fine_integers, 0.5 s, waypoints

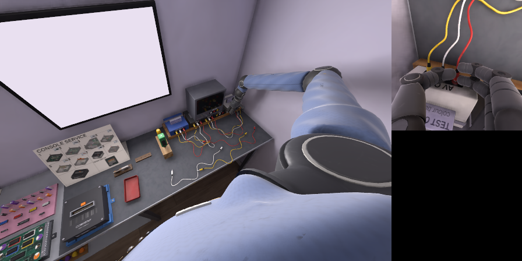R 746 -787 68, 18 -16 -97, -8 98 -18, 1, tips 0 -13 159, 15 10 160, -15 12 162. Base. Head -29 52. Camera 120 -48 926, 54 -29 -79, -48 -88 0
74616,-78731,6812,-1461,29503,-2520,146,0,-1286,15913,1517,1033,16020,-1517,1186,16166,0,0,0,-4991,9014

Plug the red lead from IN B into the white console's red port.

75718,-78672,7110,-1446,29400,-2541,61,0,484,14712,1517,-415,15135,-1517,-487,15148,29,1,14,-5015,8999
